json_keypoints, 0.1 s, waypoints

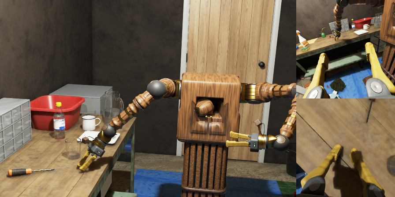R 491 -585 787, 35 -53 -77, -83 -55 0, 24. L 458 91 965, -21 -97 -7, -98 21 4, 100. Camera 2018 -68 1522, -96 -13 -24, -14 99 3
{"right": {"points": [449.3, -521.1, 879.4, 509.5, -572.7, 786.7, 472.6, -597.1, 786.9]}, "left": {"points": [483.5, 208.1, 972.8, 399.3, 103.8, 967.4, 516.5, 78.5, 962.3]}}

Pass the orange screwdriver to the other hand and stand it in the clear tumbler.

{"right": {"points": [447.9, -521.4, 878.6, 511.0, -572.0, 786.7, 470.1, -599.0, 786.5]}, "left": {"points": [483.0, 208.2, 972.5, 399.0, 103.7, 966.9, 516.3, 78.7, 961.9]}}
